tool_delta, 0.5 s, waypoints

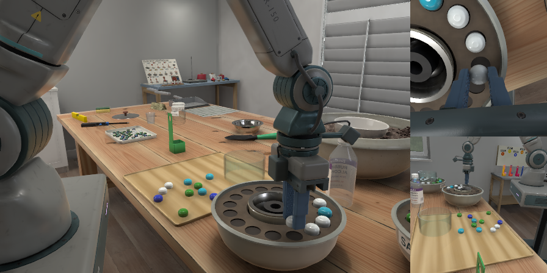R 148 280 472, 0 100 0, 21 0 -98, 23. Camera 398, -1 27 96, 100 2 0

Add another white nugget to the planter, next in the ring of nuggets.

R501503522500500500477
